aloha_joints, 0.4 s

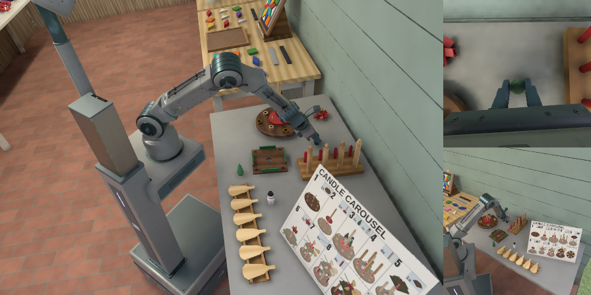R joints 66 52 24 99 71 -10 -90, 509 -475 35, 44 -36 -82, -64 -77 0, 25. Torso joints 484. Base. Camera -507 -926 1027, 51 53 -67, 62 -78 -14
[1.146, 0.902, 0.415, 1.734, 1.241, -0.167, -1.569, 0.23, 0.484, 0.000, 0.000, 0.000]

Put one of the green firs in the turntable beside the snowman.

[1.156, 0.786, 0.473, 1.857, 1.292, -0.252, -1.505, 0.00, 0.484, 0.000, 0.000, 0.000]
